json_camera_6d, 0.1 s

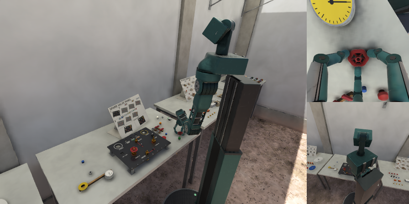R 252 284 1522, -4 91 41, -51 34 -79, 48, tips 0 -32 152, 29 17 152, -28 16 152. Base. Camera 899, 4 -91 -42
{"arm": {"position": [0.252, 0.284, 1.522], "rotation": [0.860, 0.244, -0.448, -0.509, 0.337, -0.792], "gripper": 0.048, "thumb": [0.000, -0.032, 0.152], "index": [0.029, 0.017, 0.152], "middle": [-0.028, 0.016, 0.152]}, "base": [0.000, 0.000, 0.000]}

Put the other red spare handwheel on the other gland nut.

{"arm": {"position": [0.240, 0.262, 1.500], "rotation": [0.886, 0.226, -0.405, -0.461, 0.350, -0.815], "gripper": 0.033, "thumb": [0.000, -0.022, 0.149], "index": [0.015, 0.009, 0.147], "middle": [-0.015, 0.009, 0.148]}, "base": [0.000, 0.000, 0.000]}
